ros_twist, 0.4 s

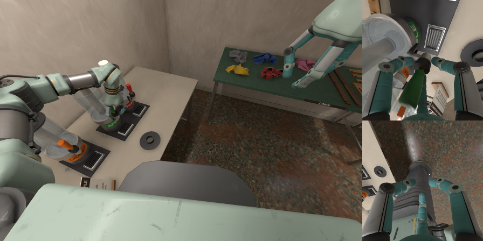R 383 -252 1352, 0 0 -100, -82 -58 0, 32, tips 0 -24 147, 21 12 146, -21 12 146. L 494 422 1005, -14 29 -95, 40 -86 -32, 43, tips 0 30 146, 25 -15 147, -25 -15 147. Base. Camera 99 8 1530, 58 6 -81, 10 -100 0

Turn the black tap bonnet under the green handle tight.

right_twist: {linear: {x: 0.000, y: 0.000, z: 0.000}, angular: {x: 0.00, y: 0.00, z: 0.00}}
right_gripper: {position: 0.032}
right_thumb: {thumb_x: 0.000, thumb_y: 0.000, thumb_z: 0.000}
right_index: {index_x: 0.000, index_y: 0.000, index_z: 0.000}
right_middle: {middle_x: 0.000, middle_y: 0.000, middle_z: 0.000}
left_twist: {linear: {x: 0.001, y: 0.001, z: -0.001}, angular: {x: 0.00, y: 0.00, z: 0.00}}
left_gripper: {position: 0.036}
left_thumb: {thumb_x: 0.000, thumb_y: -0.012, thumb_z: 0.001}
left_index: {index_x: -0.009, index_y: 0.007, index_z: 0.000}
left_middle: {middle_x: 0.013, middle_y: 0.008, middle_z: 0.000}
cmd_vel: {linear: {x: 0.000, y: 0.000}, angular: {z: 0.000}}
